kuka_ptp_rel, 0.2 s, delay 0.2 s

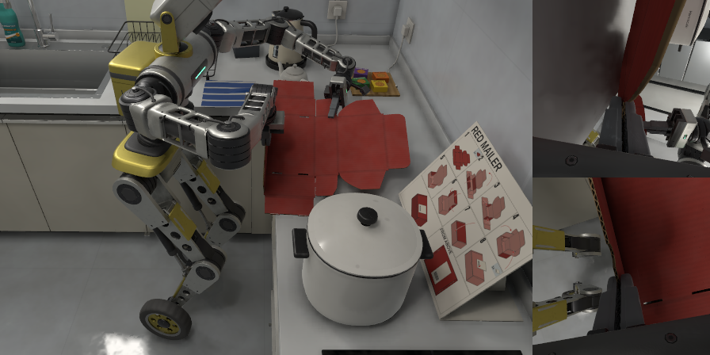R joints 99 29 -100 126 -87 60 -6, 302 11 110, -3 36 -93, 98 19 4, 2. L joints 71 60 -85 78 -26 71 -14, 470 208 111, -5 -92 -38, -14 -38 92, 2. Torso joints 357. Base. Camera 573 -1060 896, -18 74 -64, 97 26 2

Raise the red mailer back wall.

R: PTP_REL {A1 0.53, A2 -4.21, A3 -0.65, A4 -1.81, A5 -1.34, A6 1.39, A7 4.68}
R: GRIP(0.0)
L: PTP_REL {A1 -1.38, A2 -1.20, A3 1.68, A4 -2.66, A5 -0.65, A6 1.73, A7 -8.51}
L: GRIP(0.0)
